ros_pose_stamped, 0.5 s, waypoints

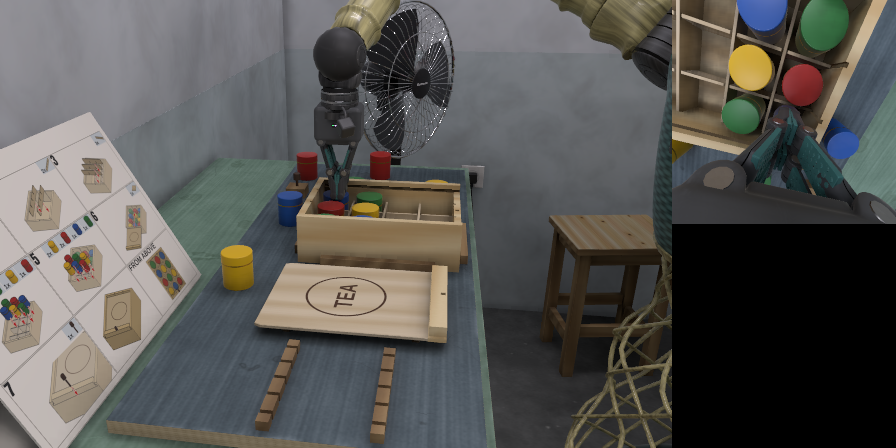R 683 -239 97, 1 0 -100, 95 -31 1, 0. Base. Camera 857 827 469, -14 -91 -38, -99 16 -1
pose: {position: {x: 0.6828, y: -0.2387, z: 0.0971}, orientation: {x: 0.809, y: 0.587, z: 0.003, w: 0.003}}
gripper: {position: 0.0000}
base: {forward: 0.0000, left: 0.0000, turn_left: 0.000}

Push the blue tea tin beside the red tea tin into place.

pose: {position: {x: 0.6813, y: -0.2368, z: 0.1008}, orientation: {x: 0.809, y: 0.587, z: 0.003, w: 0.002}}
gripper: {position: 0.0002}
base: {forward: 0.0000, left: 0.0001, turn_left: 0.000}
